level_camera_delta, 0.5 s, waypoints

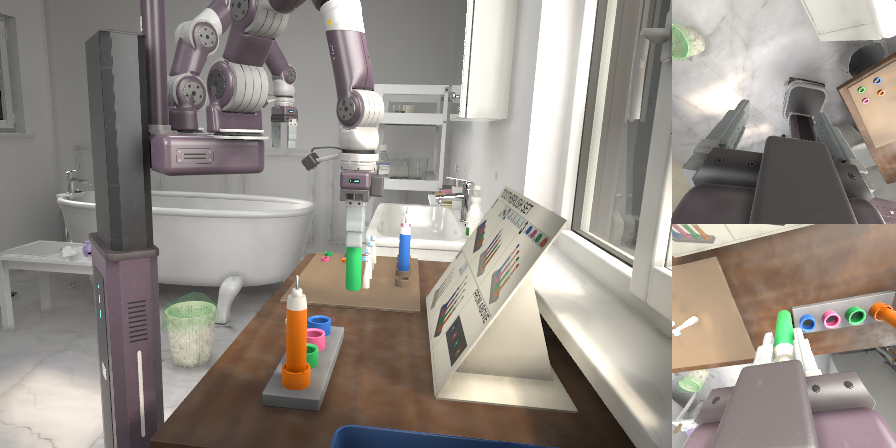R 39 188 862, 0 100 2, -14 2 -99, 27. L -174 52 1676, 0 100 0, 56 0 -83, 94. Base. Camera 370, 0 19 98, 100 -3 0

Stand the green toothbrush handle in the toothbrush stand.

R430515349499500501494 L500500499500500500500 B500500500
